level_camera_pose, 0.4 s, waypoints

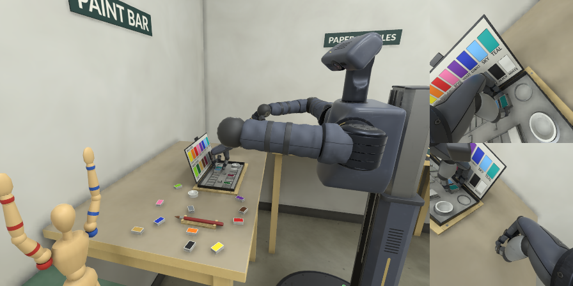R 145 367 1201, -5 100 0, -99 -5 9, 0, tips 14 37 123, 19 48 125, 6 44 68, -10 41 61, -21 40 55. L 15 412 1002, -5 100 2, 96 5 -26, 15, tips 15 -25 125, 15 -66 126, 7 -44 64, -10 -41 58, -22 -41 52. Camera 433, 0 28 96, 100 1 0
R536592550495600500401495509000t500500500i500500500m500500500r500500500l500500500 L504603501495600502596505474015t500500500i500500500m500500500r500500500l500500500

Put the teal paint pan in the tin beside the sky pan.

Rt500503499i499502500 L504601500495600501596505473022t500505500i500494500m500500501r500500501l501500500
